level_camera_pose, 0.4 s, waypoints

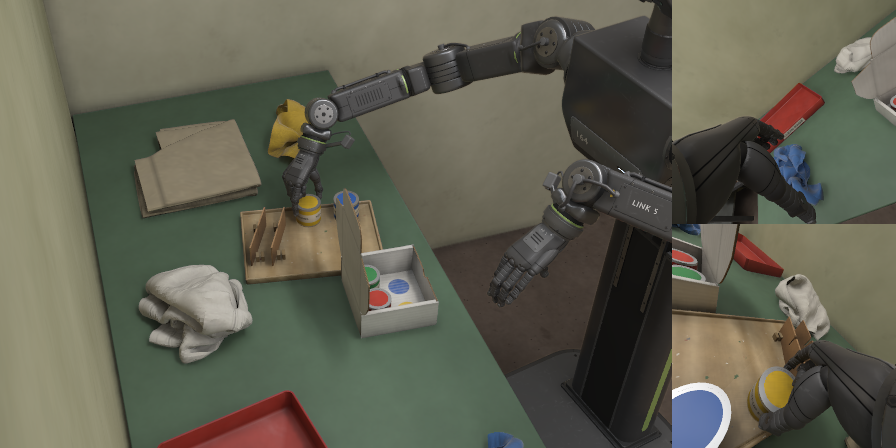R -69 1316 1536, 13 98 -12, -67 0 -75, 41, tips 13 3 104, 12 77 106, 6 37 62, -8 34 56, -18 33 50. L 290 1050 1027, 0 100 0, 89 0 46, 81, tips 13 10 103, 18 -89 104, 3 -90 105, -11 -90 102, -24 -88 86. Base. Camera 1371, 0 67 74, 100 0 0
R483829634513598488433500425041t500500500i500500500m500500500r500500500l500500500 L572762507500600500589500546081t500500500i500500500m500500500r500500500l500500500 B500500500

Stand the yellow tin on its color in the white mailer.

R483829634513599489433500425037t500502500i500493500 L573762507
